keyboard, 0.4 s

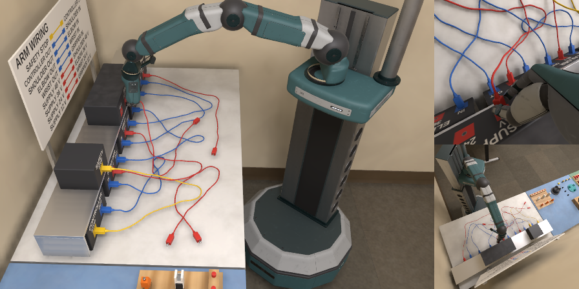R -325 872 1241, -41 72 56, 17 66 -73, 1, tips 21 37 123, 16 60 126, 7 45 63. Base. Camera 1814, 1 66 75, 100 -1 0

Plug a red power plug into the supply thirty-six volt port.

> d5 f1 s1 x1
